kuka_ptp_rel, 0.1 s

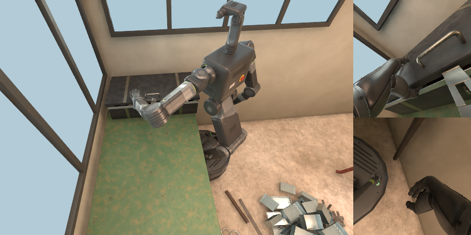R joints -27 9 -2 59 -2 -11 10, 66 -298 493, -27 -8 -96, 96 -4 -27, 16, tips 15 31 125, 21 62 126, 4 62 125, -13 62 122, -27 65 110. L joints 99 96 -131 110 146 -7 -79, 386 407 962, 36 -10 -93, -80 48 -36, 92, tips 16 -22 123, 24 -127 113, 4 -132 118, -15 -127 113, -33 -115 95. Torso joints 393. Base. Camera -495 885 1933, 46 -45 -77, -70 -71 0

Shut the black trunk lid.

R: PTP_REL {A1 -0.03, A2 0.00, A3 0.01, A4 0.00, A5 0.00, A6 0.06, A7 0.01}
R: GRIP(15.8)
L: PTP_REL {A1 1.96, A2 0.14, A3 -2.14, A4 -0.12, A5 0.87, A6 0.02, A7 -1.19}
L: GRIP(92.5)
SET_base({forward -0.2, left -0.1, turn_left -0.04})
